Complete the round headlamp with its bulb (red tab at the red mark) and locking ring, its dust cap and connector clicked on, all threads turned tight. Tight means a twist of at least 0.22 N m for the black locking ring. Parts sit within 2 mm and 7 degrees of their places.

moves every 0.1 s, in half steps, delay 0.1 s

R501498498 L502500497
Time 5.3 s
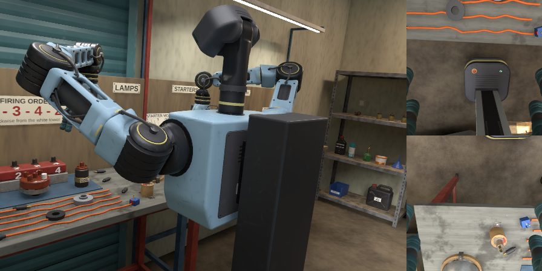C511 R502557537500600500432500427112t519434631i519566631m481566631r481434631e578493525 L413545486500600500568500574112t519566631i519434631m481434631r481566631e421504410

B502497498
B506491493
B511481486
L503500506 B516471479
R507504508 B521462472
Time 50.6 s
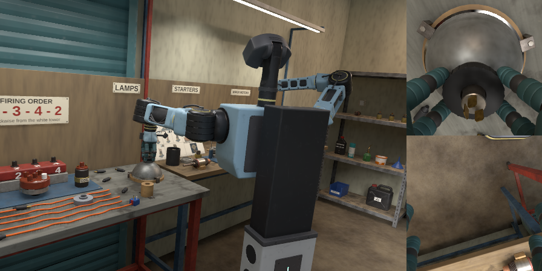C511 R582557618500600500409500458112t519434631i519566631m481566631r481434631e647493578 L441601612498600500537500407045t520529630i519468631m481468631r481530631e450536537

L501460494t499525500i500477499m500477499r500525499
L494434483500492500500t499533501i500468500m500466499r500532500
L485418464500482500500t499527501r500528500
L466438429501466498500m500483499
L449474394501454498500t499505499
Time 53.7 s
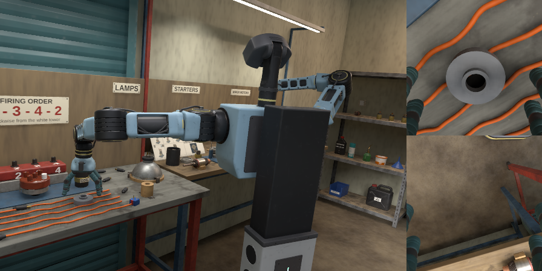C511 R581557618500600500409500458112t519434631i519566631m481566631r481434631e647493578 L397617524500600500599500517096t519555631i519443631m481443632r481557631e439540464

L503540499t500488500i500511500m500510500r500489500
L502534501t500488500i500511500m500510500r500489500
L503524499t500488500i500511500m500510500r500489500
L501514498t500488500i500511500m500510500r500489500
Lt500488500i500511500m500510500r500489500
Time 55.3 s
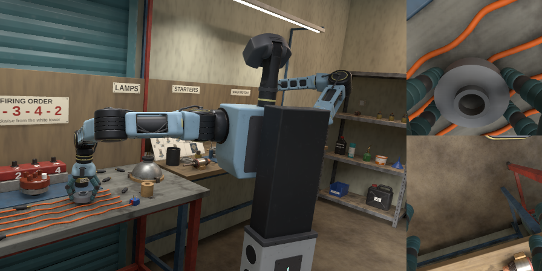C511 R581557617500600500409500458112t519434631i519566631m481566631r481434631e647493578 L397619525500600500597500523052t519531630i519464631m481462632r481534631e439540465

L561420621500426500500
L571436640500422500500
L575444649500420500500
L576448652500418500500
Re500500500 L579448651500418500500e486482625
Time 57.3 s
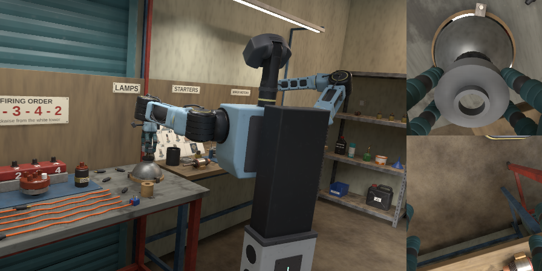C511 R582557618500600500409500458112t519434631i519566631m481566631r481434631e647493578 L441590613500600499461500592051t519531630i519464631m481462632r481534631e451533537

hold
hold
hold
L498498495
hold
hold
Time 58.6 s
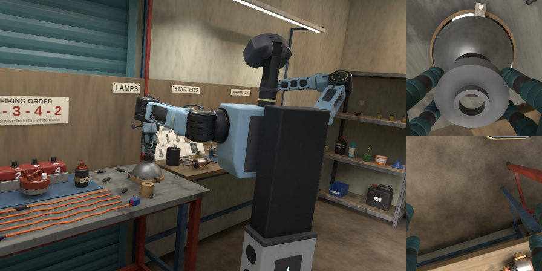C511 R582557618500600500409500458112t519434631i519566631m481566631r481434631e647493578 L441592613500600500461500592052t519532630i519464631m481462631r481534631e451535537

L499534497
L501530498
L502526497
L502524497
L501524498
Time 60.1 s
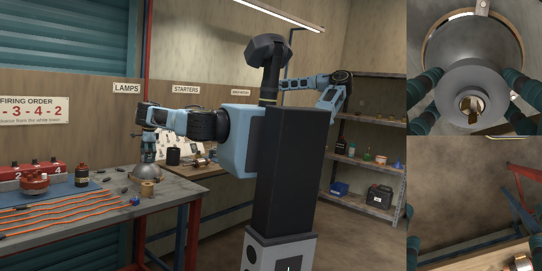C511 R582557617500600500409500458112t519434631i519566631m481566631r481434631e647493578 L440602613501600500461500592051t519532630i519464631m481462631r481534631e451539538

hold
L501496498
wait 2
L501494498t500486497i500522495m500522496r500478495
Lt500501500i500501500m500501500r500501500
Lt500502500i500498500m500498500r500502500
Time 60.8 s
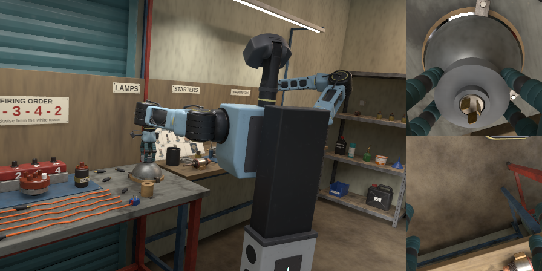C511 R582557618500600500409500458112t519434631i519566631m481566631r481434631e647493578 L440602613501600500461500592052t519532630i519463631m481461631r481534631e451539537

L502492497t500504500i500497500m500497500r500504500
L502492497t500512500i500491500m500491500r500510500
L502490497t499522500i500482499m500482499r500519499
L502478497t499517501i500485500m500486500r500515500
L500458496t499509501i500492500m500494500r500509500
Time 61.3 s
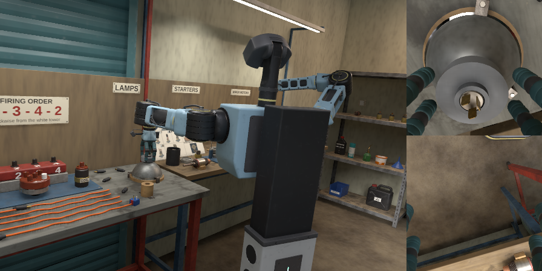C511 R582557618500600500409500458112t519434631i519566631m481566631r481434631e647493578 L441600613501600500461500592081t519548631i519451631m481449631r481547631e451538537

L502424485500494500500i500499500m500501500
L503400465500486500500t500499500
L507420422500476500500
L511460378500468500500e431474386
L512506347498464499500
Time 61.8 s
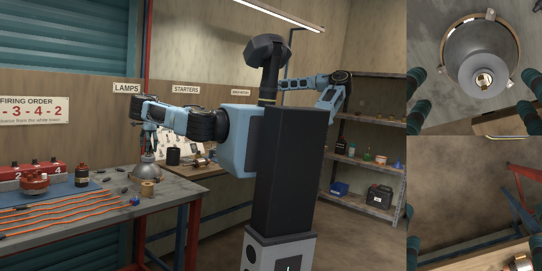C511 R582557618500600500409500458112t519434631i519566631m481566631r481434631e647493578 L441586607500600501453499588089t518552631i519447631m481447631r481553631e447532532

L513532331498462499500
L516548326498462499500
L518550327498462499500
L520552328497460496500
L520552328497460496500
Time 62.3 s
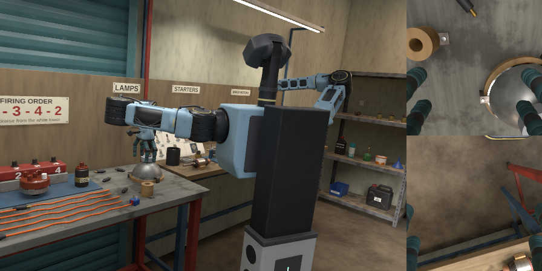C511 R581557618500600500409500458112t519434631i519566631m481566631r481434631e647493578 L443594571499600501431498572089t518552631i519447631m481447631r481553631e434535495

L518552327497460496500
L518554332497462498500
L517562349498464499500
L514568375498468499500
L510566416498474499500
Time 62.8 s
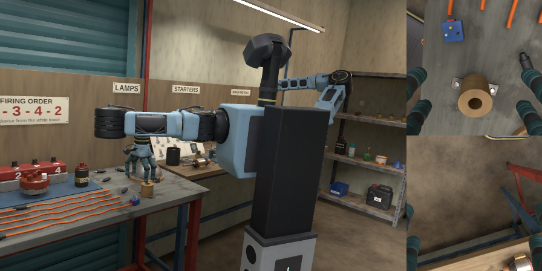C511 R581557617500600500409500458112t519434631i519566631m481566631r481434631e647493578 L446604543499600501416499554089t518552631i519447631m481447631r481553631e437539469

L507554451498482499500
L504536480
L502518492
hold
hold
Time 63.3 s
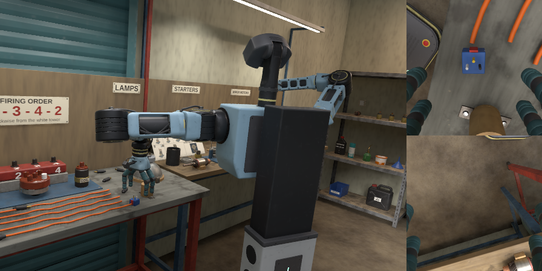C511 R581557618500600500409500458112t519434631i519566631m481566631r481434631e647493578 L446612535500600500411500545089t518552631i519447631m481447631r481553631e441539460

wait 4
L503500499
hold
hold
L502498501
hold
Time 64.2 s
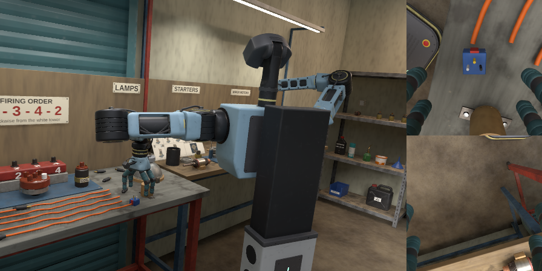C511 R581557618500600500409500458112t519434631i519566631m481566631r481434631e647493578 L447613535500600500411500545089t518552631i519447631m481447631r481553631e441539460

hold
hold
hold
L501512498t500488500i500512500m500512500r500488500
L502524497
L501538498t500488500i500512500m500512500r500488500
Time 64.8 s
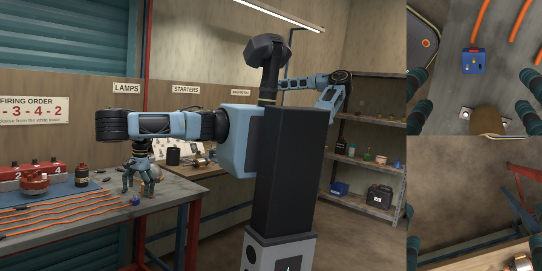C511 R582557618500600500409500458112t519434631i519566631m481566631r481434631e647493578 L447614535500600500411500545074t518544631i519454631m481454631r481546631e441539461

L503544499t500488500i500512500m500511500r500489500
L503542499t500488500i500512500m500512500r500488500
L503534499t500488500i500512500m500512500r500488500
L501524498t500488500i500512500m500512500r500488500
L501514498t500488500i500512500m500512500r500488500
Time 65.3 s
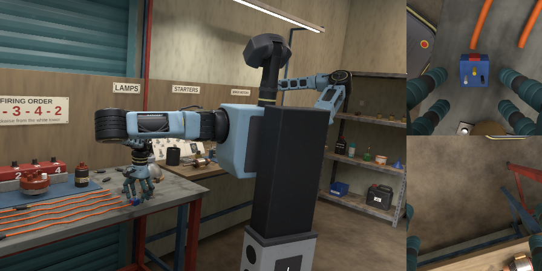C511 R581557618500600500409500458112t519434631i519566631m481566631r481434631e647493578 L447621535500600500411500545045t518529631i519468631m481468631r481532631e440540463

Lt500488500i500512500m500512500r500487500
Lt500488500i500512500m500513500r500487500
Lt500495500i500512500m500512500r500488500
Lt500484492i500527488m500524489r500476489
Lt500468479i500547465m500541468r500459467
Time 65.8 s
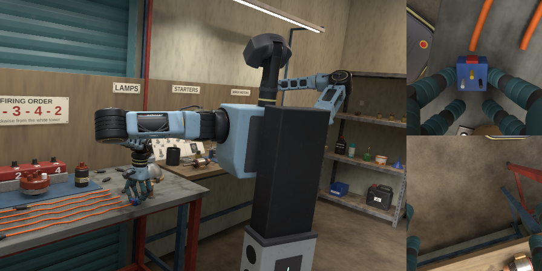C511 R582557618500600500409500458112t519434631i519566631m481566631r481434631e647493578 L447622535500600500411500545024t518518632i519478633m481485631r481514631e440540464

Lt500459467i500554444m500545450r500455449
L501500498i500554444m500539457r500462457
Lt500459469i500556441m500540456r500461456
L501496498t501461471
L501482498500504500500t501462472
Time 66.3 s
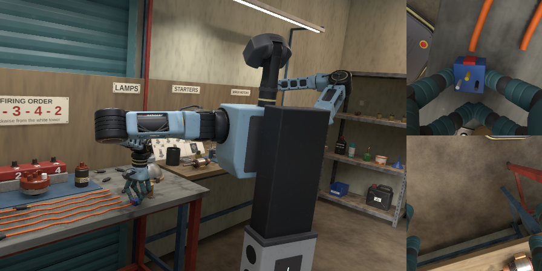C511 R581557618500600500409500458112t519434631i519566631m481566631r481434631e647493578 L447623535500600500411500545020t518514628i519478632m481495626r481504626e440540464

L502462501498512499500
L500430516498534499500
L501402535498558499500
L499392568498578499500
L499398598497590496500
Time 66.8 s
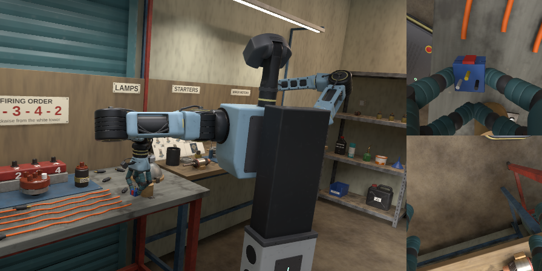C511 R581557617500600500409500458112t519434631i519566631m481566631r481434631e647493578 L446611538500600500421501562020t519514628i519478632m481495626r481504626e440539463

Re500500500 L499416625497594496500e463480628
L498434643497596498500t499462473i500557439
L497446649498596499500
L498452652497596501500
L499456655498598499500
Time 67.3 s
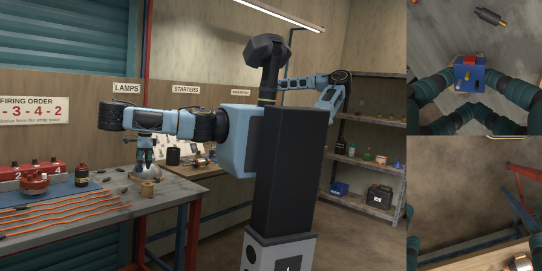C511 R581557618500600500409500458112t519434631i519566631m481566631r481434631e647493578 L446597563501600496474504597020t518514628i519478632m481495626r481504626e434536487

L501458656498598499500
L501460656500598500500
L500462653499596502500
L501468642501590503500
L501476626501580503500
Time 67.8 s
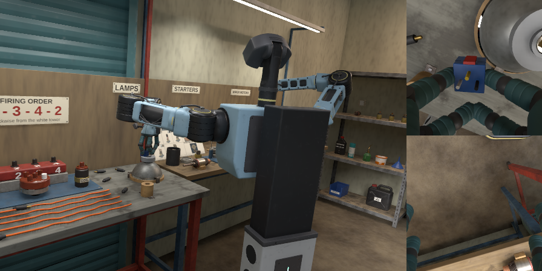C511 R581557618500600500409500458112t519434631i519566631m481566631r481434631e647493578 L445589594499600493540507592020t518514628i519478632m481495626r481504626e439532518

L501494592501562503500
L500508557501542503500
L499514527501524503500
Lt500462474i500557438
hold
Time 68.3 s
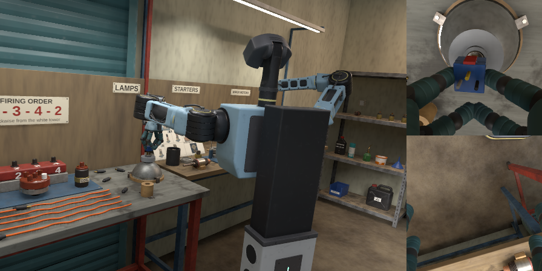C511 R582557618500600500409500458112t519434631i519566631m481566631r481434631e647493578 L445588610496600494569508572020t518514628i519478632m481495626r481504626e450533536

hold
L499500497502500501500
hold
hold
L501502498501500503500
L500504500500500504500
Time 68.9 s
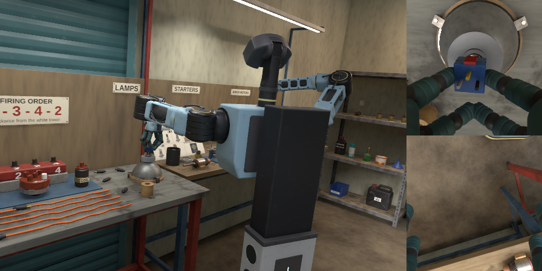C511 R582557618500600500409500458112t519434631i519566631m481566631r481434631e647493578 L445589610495600494570507571020t518514629i519478632m481495626r481504626e450533536

L500508500
L501510498t501462475i500556437
L501512498
L500512496
L499510497
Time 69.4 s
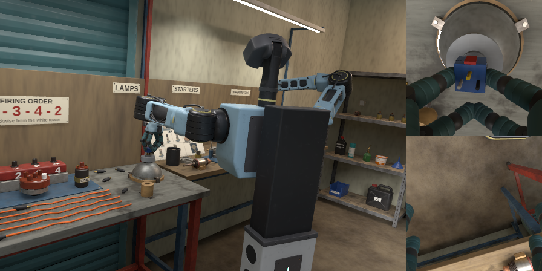C511 R582557618500600500409500458112t519434631i519566631m481566631r481434631e647493578 L445591610493600494569509571020t519515629i519479631m481495626r481504626e451533537

L499512497t500461473i500555439
hold
hold
hold
hold
